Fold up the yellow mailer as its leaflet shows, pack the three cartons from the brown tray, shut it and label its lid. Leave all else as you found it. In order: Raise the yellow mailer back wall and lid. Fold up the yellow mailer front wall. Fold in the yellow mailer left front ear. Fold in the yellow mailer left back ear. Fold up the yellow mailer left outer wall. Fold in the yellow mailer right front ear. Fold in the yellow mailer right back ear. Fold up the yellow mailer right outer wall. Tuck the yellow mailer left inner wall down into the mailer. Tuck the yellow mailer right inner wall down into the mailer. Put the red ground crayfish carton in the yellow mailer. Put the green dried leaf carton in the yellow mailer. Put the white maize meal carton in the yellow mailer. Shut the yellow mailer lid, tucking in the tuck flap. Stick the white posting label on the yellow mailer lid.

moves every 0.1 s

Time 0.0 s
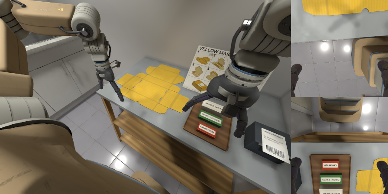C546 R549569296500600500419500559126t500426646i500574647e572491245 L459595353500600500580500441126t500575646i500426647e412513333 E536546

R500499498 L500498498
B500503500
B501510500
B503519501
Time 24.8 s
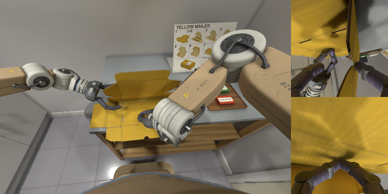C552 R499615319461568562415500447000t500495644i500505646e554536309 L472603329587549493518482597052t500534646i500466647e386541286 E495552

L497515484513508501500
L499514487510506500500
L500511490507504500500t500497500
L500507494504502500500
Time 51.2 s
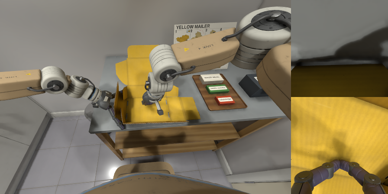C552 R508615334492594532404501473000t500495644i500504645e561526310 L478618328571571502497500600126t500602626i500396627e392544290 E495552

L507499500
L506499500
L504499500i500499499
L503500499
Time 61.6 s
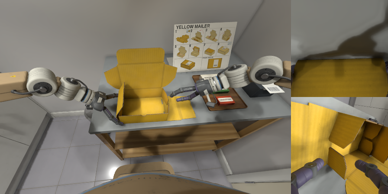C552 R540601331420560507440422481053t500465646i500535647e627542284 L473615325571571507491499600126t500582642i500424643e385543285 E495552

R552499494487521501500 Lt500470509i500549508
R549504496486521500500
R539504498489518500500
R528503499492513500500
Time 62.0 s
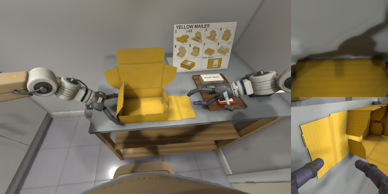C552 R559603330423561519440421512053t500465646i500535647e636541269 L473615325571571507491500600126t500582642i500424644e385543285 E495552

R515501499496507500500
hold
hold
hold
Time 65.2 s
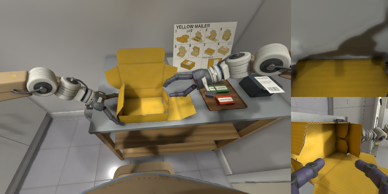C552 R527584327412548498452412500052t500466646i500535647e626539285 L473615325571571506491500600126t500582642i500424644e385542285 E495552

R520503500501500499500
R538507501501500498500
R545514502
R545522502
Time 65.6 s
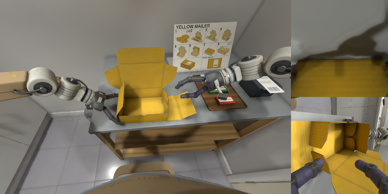C552 R542588328413549499451413499053t500465646i500535647e630539280 L473615325571571506491500600126t500582642i500424644e385542285 E495552

R540529501
R535529501498500500500
R532517500489504501500
R531504499478509501500
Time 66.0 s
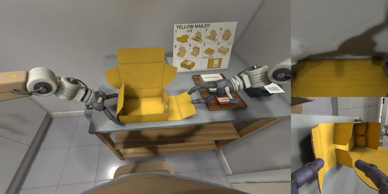C552 R557598329412548497452413510053t500465646i500535647e632541276 L473615325571571506491500600126t500582642i500424644e385542285 E495552

R526504495468514500500
R518511492463518499500
R508517490463519498500
R501518491468517497500
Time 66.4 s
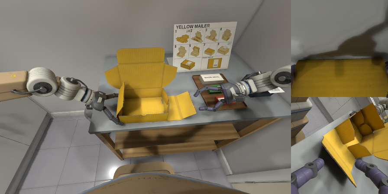C552 R564603326412546495461433563053t500465646i500535647e633544275 L473615325571571506491500600126t500582642i500424644e385542285 E495552

R499511494481510498500
hold
hold
hold
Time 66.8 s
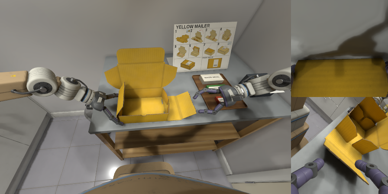C552 R564606325412547495464441573053t500465646i500535647e633545274 L473615325571571506491500600126t500582642i500424644e385542285 E495552

R506509496483509501500
R510519493466518502500
R502519492464518502500
R491514492469515502500e497512501
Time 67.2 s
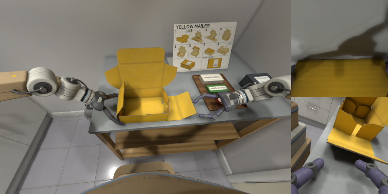C552 R565612323409542495484477596053t500465646i500535647e632550274 L472615325570571506491500600126t500582642i500424644e385542285 E495552

R480507494479510503500
R475501496491504504500
R474489499514494505500
R476478501535486505500
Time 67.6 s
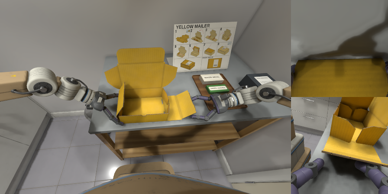C552 R555611322407536494484474595053t500465646i500534647e631553274 L473615325571571506491500600126t500582642i500424644e385542285 E495552

R475475504547483506500
R473479506548483507500
R469483507548483508500
R465487509548484508500
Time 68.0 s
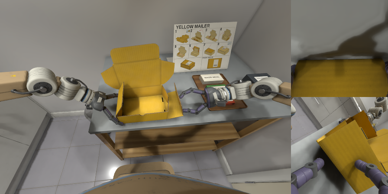C552 R543603325405531495471418549052t500465646i500534647e630552277 L472615325571571506491500600126t500582642i500424644e385542285 E495552

R463490510548485509500
R465494509543488508500i500501500e483505520
R475500505527493505500e486505515
R487505501510498502500
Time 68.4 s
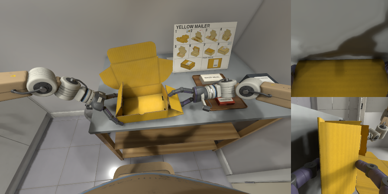C552 R532602329403524495476403499054t500464646i500535646e624555284 L472615325571571506491500600126t500582642i500424644e385542285 E495552

R493506498501500502500
R493503498500500502500
R492501498
R493500498
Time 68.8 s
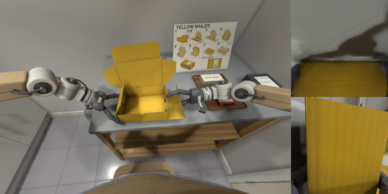C552 R529604329403522495478403498055t500464646i500535646e623557285 L473615325571570506491500600101t500565648i500447651e385542285 E495552

R495499499 Lt500464508i500547505
R497499499t500502499i500499500 Lt500477499i500525497
R498499499 Lt500480497i500521491
Lt500477493i500510492
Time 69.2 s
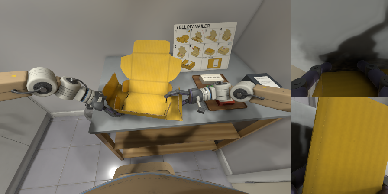C552 R528604328403522495478403499054t500465646i500535646e622558285 L473615325571571507491500600039t500537649i500481646e385542285 E495552

Lt500488495i500498496
Rt500501500 Lt500513501i500462505
Ri500498500 Lt500529503
R499498500500499500500 L499498498500498500500t500516503i500479503
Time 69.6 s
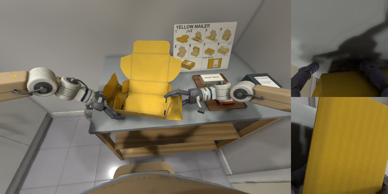C552 R528604328403522495478403499053t500465646i500535646e622558285 L473615325571571506491500600081t500549649i500452650e385542285 E495552

R498497501500497500500 L498498495500497500500t500492500i500508499
R496497503500495500500 L498497492500495500500t500477498i500523497
R495497505500493500500t500502501 L498497490500493500500t500478497i500521497
R494497506500491500500 L498497488500492500500t500484496
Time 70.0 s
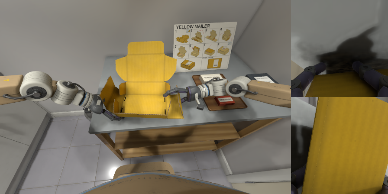C552 R527603330403522488478402498053t500465646i500534646e618557289 L472615323570571511484500599045t500531647i500469648e382542283 E495552

R494498506501491499500 L498498488500491500500t500490497i500513496
R493499506501491499500t500501500 L498498487500491500500t500489495i500521492
R493499506500490500500 L498499487500491500500t500498499i500509497
R493499505500491500500 L499499489500491500500t500499501i500502501
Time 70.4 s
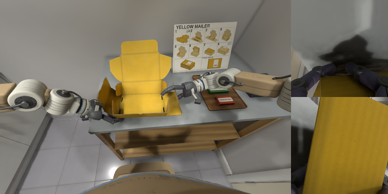C552 R524603333406522473479402494052t500465647i500534646e609556297 L471615318567571521469500595017t500519643i500485643e378544279 E495552

R494498505500493500500 L500499490500492500500t500502502i500496503
R496498503500495500500 L500499493500495500500t500503502i500495502
R497498501501497500500 L499499495500497500500
Rt500500499 L496499497t500507501i500492501
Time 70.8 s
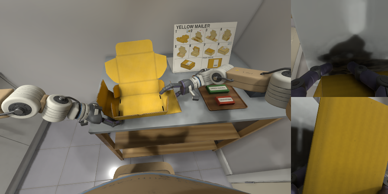C552 R523603335408522467479402492053t500465647i500534646e602555301 L470615315566571526462501593025t500522645i500480645e377545276 E495552

R499498498500499500500 L493499498t500507501i500493501
R500499498 L488500498t500506501i500495501
Ri500499501 L485500497t500504501
L481499497t500502500
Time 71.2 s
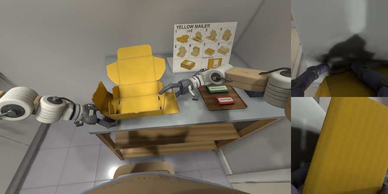C552 R523603334408522466479402493054t500464646i500534647e601555302 L466615315566571526462501593038t500529647i500474646e374545273 E495552

Rt500502500 L477497497t500499500
L472493496t500497499
L468488496
Rt500503500 L467475497500498502500t500498500
